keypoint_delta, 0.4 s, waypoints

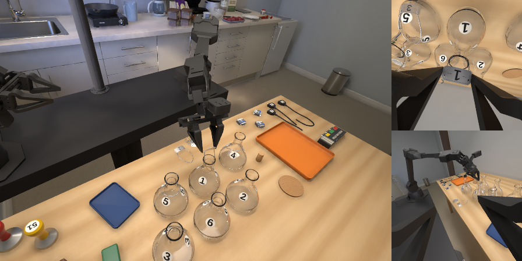R -350 297 430, 94 23 24, 27 -8 -96, 66. L 78 412 390, 24 81 -53, 89 3 46, 44. Camera 591, 6 67 74, 100 -9 0

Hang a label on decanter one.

R500500500500500501500500501 L484523523497502501506502504
